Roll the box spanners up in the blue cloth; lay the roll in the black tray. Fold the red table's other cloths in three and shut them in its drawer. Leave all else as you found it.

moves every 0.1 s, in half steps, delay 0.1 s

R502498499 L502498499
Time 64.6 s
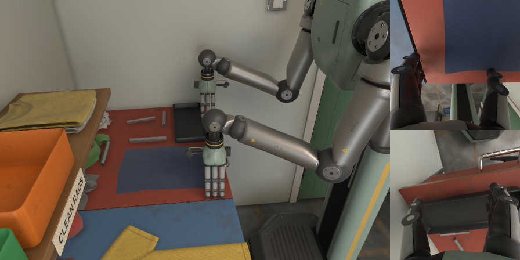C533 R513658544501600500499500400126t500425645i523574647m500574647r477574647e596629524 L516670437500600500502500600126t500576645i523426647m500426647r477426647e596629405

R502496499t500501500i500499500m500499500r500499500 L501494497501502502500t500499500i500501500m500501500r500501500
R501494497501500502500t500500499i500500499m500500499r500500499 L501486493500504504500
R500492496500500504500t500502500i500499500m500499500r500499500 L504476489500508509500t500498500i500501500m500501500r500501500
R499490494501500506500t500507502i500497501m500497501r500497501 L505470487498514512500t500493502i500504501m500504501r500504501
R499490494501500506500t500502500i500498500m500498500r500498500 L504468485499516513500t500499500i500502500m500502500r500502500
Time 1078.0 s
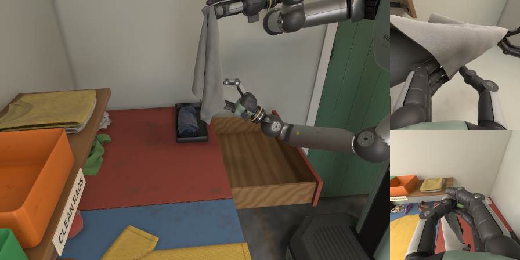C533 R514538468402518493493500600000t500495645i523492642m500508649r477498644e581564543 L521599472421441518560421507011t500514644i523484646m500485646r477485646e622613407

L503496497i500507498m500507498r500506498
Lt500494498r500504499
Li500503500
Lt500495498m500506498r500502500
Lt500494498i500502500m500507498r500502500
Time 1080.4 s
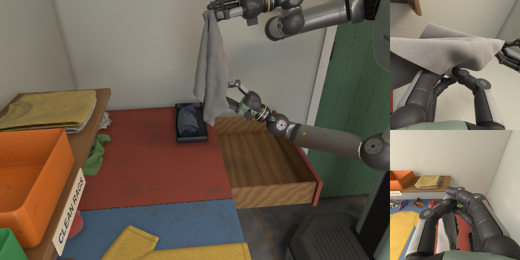C533 R514543475402518492491492599000t500495645i523492642m500508649r477498644e585572549 L524599471417449521553415503000t500502642i523500643m500488648r477499643e623614398

R510526543513498502500 L520496491503510484500
R509526546513498502500 L520496491503510484500
R508526544515498501500 L520496491503510482500i500501500
R512528542515498501500 L520496491503510482500
R513530540518498503500 L518496492503510484500
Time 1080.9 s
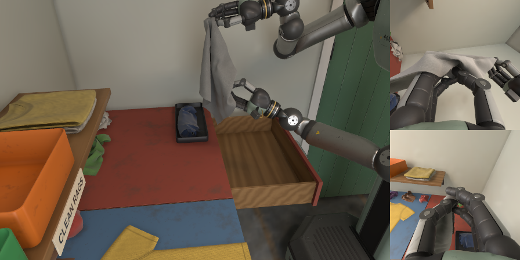C533 R516550488402518492488479597000t500495645i523492642m500508649r477498644e598593551 L529599469412462528538408496000t500502642i523500643m500488648r477500643e625613385

R514534537519498500500 L518498492503510484500
R516534535521496500500 L518500492501510483500r500501500
R517536534523494499500 L516502493497510484500
R521538531524494496500 L515502493495510485500
R521538531524496496500 L515504493493510484500t500490495m500515495
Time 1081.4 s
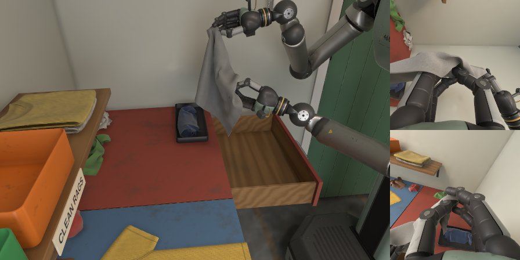C533 R519560498402520491484462591000t500495645i523492642m500508649r477498644e617614544 L533599467410476536523403492000t500502642i523500643m500488648r477501643e627610374

R519538532525496498500 L515506493491512484500
R519538532525494498500 L513508494491512484500
R521538531524494496500 L513508494491510484500t500489494i500501500m500515494
R521538531524496496500e554526428 L515506493491510486500
R519538534524496496500e547518430 L515506493493510485500
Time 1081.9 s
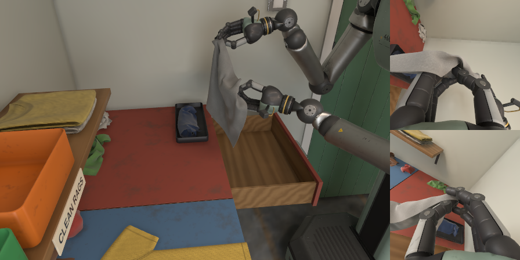C533 R524571507404525491478443579000t500495645i523492642m500509649r477498644e635625531 L536602466411493546507400498000t500502642i523500643m500488648r477501643e627604363

R519538532524494496500e542512440 L513508496493510484500
R519540532524494496500e534508457 L511506496491510484500
R520542529523494494500e528504463 L512508498491512484500
R521542525523492494500e520500464 L513508496491512484500
R522542522523490494500e514500472 L513510496491510484500m500516494
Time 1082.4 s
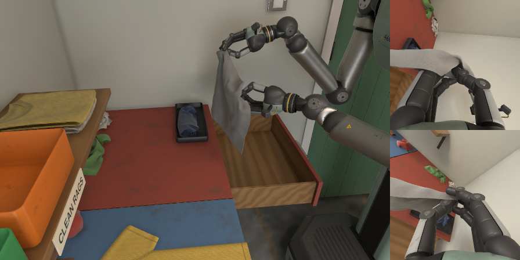C533 R529583516405531493471426561000t500495645i523492642m500509649r477498644e648629514 L540605465417511555491401507000t500502642i523501643m500488648r477501643e626595353

R521546518525490492500e511500490 L514512498491510484500
R521546518525488492500e511502507 L515514499489508485500
R522546516525488492500e513504519 L515516501487508485500
R522548516523488493500 L516518503487508485500
R522546516525488492500 L515520501487508485500
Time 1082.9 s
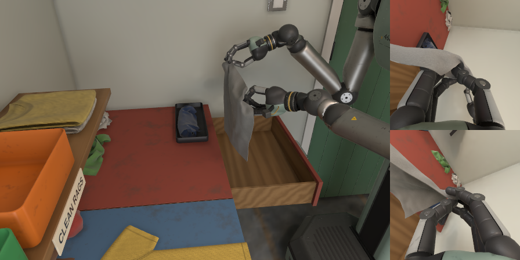C533 R534595521408538491462418542000t500495645i523492642m500509649r477498644e652629515 L543609465424526559480403517000t500502642i523501643m500488648r477501643e625589349

R522546516525490492500 L515520501487508485500
R522546516525490492500 L515520501487508485500
R522546516523488493500 L515518501487508485500
R522544516523488494500 L513518502487508485500
R520544515523488494500 L514518504487508485500
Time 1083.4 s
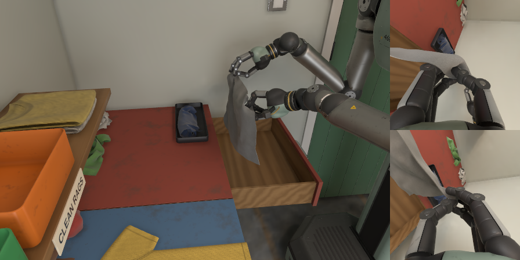C533 R540608525412546492453414518000t500496644i523492642m500509649r477498644e660630523 L547615465432543560469410530000t500502642i523501643m500488648r477501643e621584348

R519540513523490493500 L513516502487506485500
R516534511519492494500 L511514501489506487500r500501500e475476508
R514528510515494495500 L508510499492504490500
R511518507510496497500 L508508499
R508508504 L506502500497502499500
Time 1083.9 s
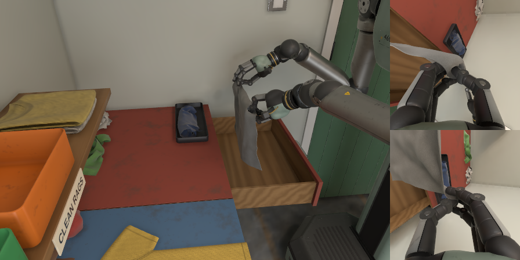C533 R544619528415553493448415497000t500496644i523492642m500509649r477497644e669630528 L550620465442556559461417540000t500502642i523501643m500488648r477502643e616579350

hold
hold
hold
hold
hold
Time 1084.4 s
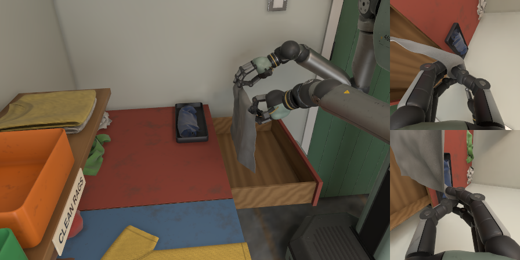C533 R545620529416553494447415495000t500496644i523492642m500509649r477497644e670630529 L550620465443557559460418541000t500502642i523501643m500488648r477502643e615579350

hold
hold
hold
hold
hold
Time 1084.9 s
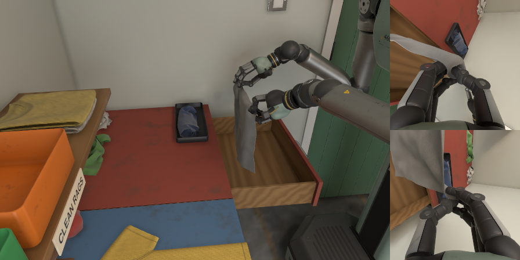C533 R545620529416553494447415495000t500496644i523492642m500509649r477497644e670630529 L550620465443557559461418541000t500502642i523501643m500488648r477502643e615579350

R501498502
R499498503
hold
hold
hold
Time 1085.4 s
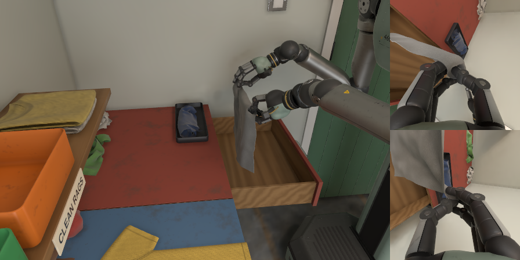C533 R545620529416553494447415495000t500496644i523492642m500509649r477497644e669630529 L550620465443557559461418541000t500502642i523501643m500488648r477502643e615579350

hold
hold
hold
hold
hold
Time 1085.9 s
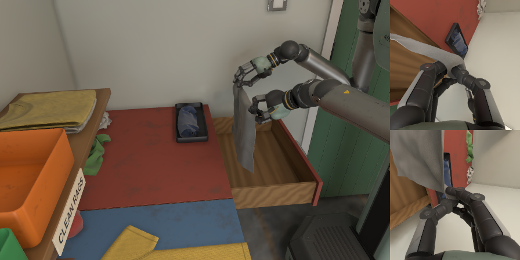C533 R545620529416553494447415495000t500496644i523492642m500509649r477497644e669630529 L550620465443557559461418541000t500502642i523501643m500488648r477502643e615579350

hold
hold
hold
hold
hold
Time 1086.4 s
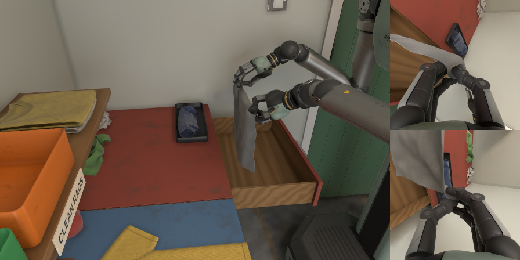C533 R545620529416553494447415495000t500496644i523492642m500509649r477497644e669630529 L550620465443557559461418541000t500502642i523501643m500488648r477502643e615579350

hold
hold
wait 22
R503500501 L500502500503498497500
R501502502 L500504500506496492500
R499504503501500497500 L500504500509494489500
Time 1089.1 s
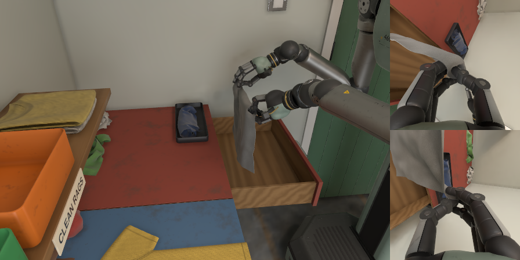C533 R545620529416553494447415495000t500496644i523492642m500509649r477497644e670630529 L550621465443557559460418540000t500502642i523501643m500488648r477502643e615579350

R499504503501500496500 L498504501512492486500
R499504504501500496500 L498504501515492482500
R499506504501500496500 L498506501515492480500
R499506503501500496500 L500508500515492480500
R499506503501500496500 L500506500517492480500
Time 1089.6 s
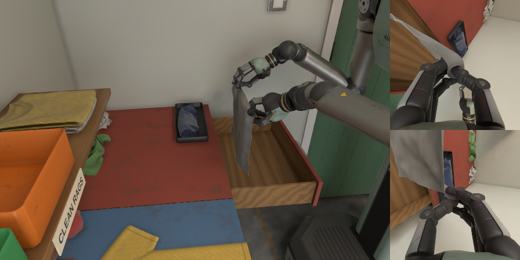C533 R544622530418556494444417495000t500496644i523492642m500509649r477497644e666630530 L549623466448559562444422527000t500501642i523501643m500487649r477502643e616580350

R499506503501500496500 L497506499517490480500
R499506504500500494500 L497506499515490480500i500501500
R499506504 L498508501515492482500
R497506503499500496500 L498508501515492482500
R499508503501500496500 L497506499515490480500
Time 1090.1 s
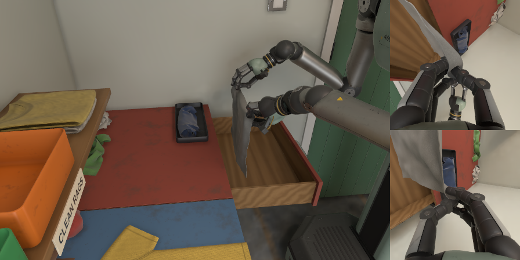C533 R543624531420559494441420495000t500496644i523492642m500509649r477497644e663630531 L548625466453558566430430511000t500501642i523501643m500487649r477502643e617582351

R499506504501500496500 L497506499515490480500
R499506504500500494500 L498508501515492482500
R499506503500500494500 L498508501515492482500
R497506503501500496500 L497506499515490480500
R499506503501500496500 L499506498517490480500
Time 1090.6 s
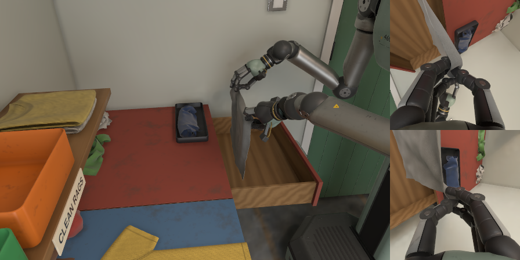C533 R542627532423563494437423495000t500496644i523492642m500509649r477497644e658630531 L547627466457556571418443496000t500501642i523501643m500487649r477502643e618585351

R499506503501500496500 L500506500515492482500
R499506503501500496500 L497506499513492483500
R499504503 L498504501511494488500
R501502502499500498500 L500504500508496491500
R503500501
